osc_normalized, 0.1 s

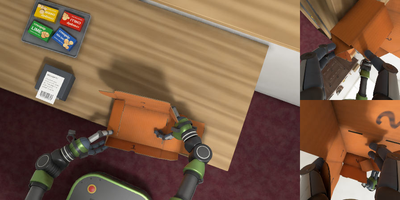R 585 -70 823, 7 75 -66, -91 -22 -35, 92, tips 0 -55 145, 12 53 146, -12 53 147. L 427 98 864, 59 -60 -55, 60 -13 79, 71, tips 0 45 146, 12 -42 147, -12 -43 146. Base. Camera 427 -82 2309, 14 6 -99, 40 -92 0

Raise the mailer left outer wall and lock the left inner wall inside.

[0.000, 0.000, 0.000, 0.000, 0.000, 0.000, -0.28, 0.000, 0.000, 0.000, 0.000, 0.000, 0.000, 0.000, 0.004, -0.006, 0.021, 0.004, 0.000, 0.025, 0.016, -0.056, 0.06, 0.000, -0.026, 0.000, 0.000, 0.025, 0.000, 0.000, 0.023, 0.000, 0.000, 0.000, 0.000]
